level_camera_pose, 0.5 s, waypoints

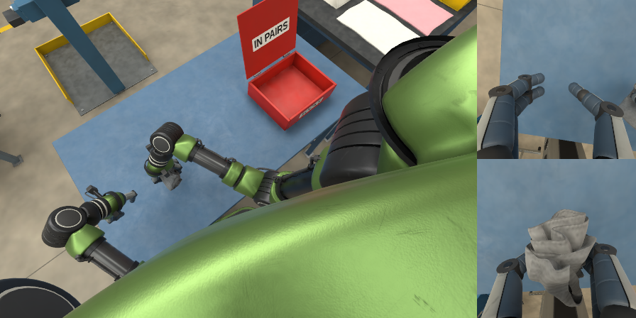R -256 773 225, 0 100 0, 77 0 63, 20, tips 0 -19 146, 12 19 147, -12 18 147. L -392 751 106, -13 98 12, 68 0 73, 37, tips 0 28 145, 12 -26 146, -12 -26 146. Base. Camera 852, 0 94 35, 100 0 0
R436693306500600500577500563020t500500500i500500500m500500500 L402688277487598512568500573037t500500500i500500500m500500500 B500500500

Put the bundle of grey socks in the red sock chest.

R474687337500600500599500516017t500502500i500498500m500498500 L402688277487598512568500573036
